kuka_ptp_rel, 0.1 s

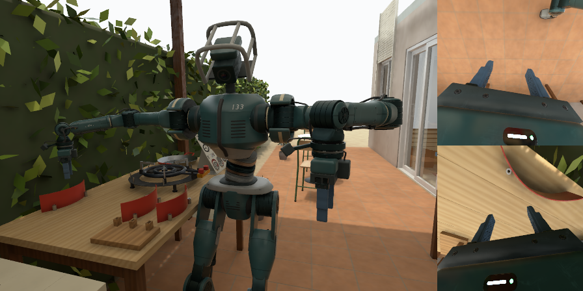R joints 89 102 -96 65 -87 84 8, 231 -730 167, 0 1 -100, -71 -70 -1, 70. L joints 100 69 -97 102 -86 92 -66, 441 371 231, 0 0 -100, -99 14 0, 70. Torso joints 432. Base. Camera 1042 373 471, -91 -39 -16, -39 92 -3

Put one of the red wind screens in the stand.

R: PTP_REL {A1 -0.43, A2 -0.22, A3 -0.29, A4 -2.14, A5 0.62, A6 -0.41, A7 -7.59}
